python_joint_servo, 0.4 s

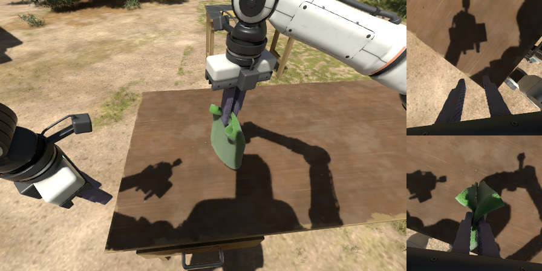R joints 91 22 -75 92 88 -102 49, 483 -66 1056, 7 4 -100, 33 -94 -1, 11. L joints 82 73 -81 144 83 -88 31, 315 246 971, 14 -4 -99, -62 -78 -6, 36. Torso joints 399. Base. Head 0 49. Camera 148 0 1366, 66 0 -75, 0 -100 0
right.servo_j([1.584, 0.386, -1.303, 1.598, 1.534, -1.781, 0.862])
right.gripper.move(0.011)
left.servo_j([1.438, 1.278, -1.415, 2.507, 1.450, -1.530, 0.547])
left.gripper.move(0.036)
torso.move(0.399)
base.move(0.000, 0.000, 0.000)
head.move(0.002, 0.850)

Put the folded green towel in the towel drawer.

right.servo_j([1.574, 0.455, -1.287, 1.649, 1.540, -1.792, 0.993])
right.gripper.move(0.006)
